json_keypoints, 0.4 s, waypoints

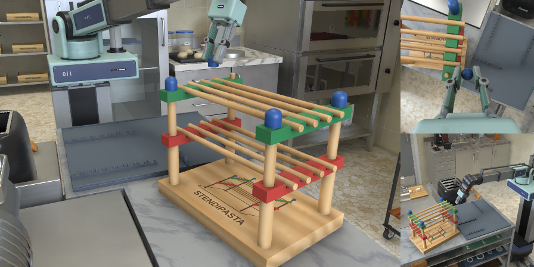R 883 220 296, 18 -40 -90, -92 -39 0, 25. Base. Camera 1680 -160 437, -86 37 -36, 40 92 0
{"arm": {"points": [861.7, 268.2, 403.3, 903.4, 228.5, 295.7, 862.1, 210.8, 295.6]}, "base": [0.0, 0.0, 0.000]}

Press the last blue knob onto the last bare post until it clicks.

{"arm": {"points": [903.5, 294.0, 401.4, 939.3, 250.9, 294.8, 921.9, 241.1, 294.8]}, "base": [0.0, -0.1, 0.000]}
